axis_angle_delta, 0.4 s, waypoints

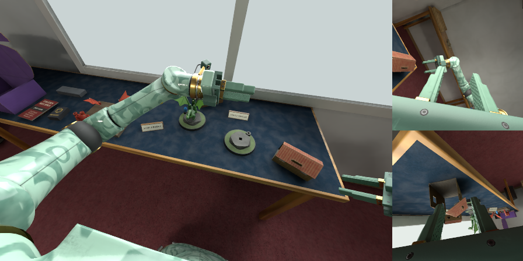R 451 -397 90, 36 66 -66, -89 45 -3, 44. L 528 -33 312, 1 -100 -1, -53 -1 85, 44. Base. Camera 177 19 548, 62 16 -76, 25 -97 0

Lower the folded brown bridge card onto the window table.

right position: -0.8 -1.5 1.5; rotation: 0.63 0.55 0.55 0.2
left position: 0.0 0.0 0.0; rotation: 0.23 0.02 -0.97 0.1
base: 0.0 0.0 0.0
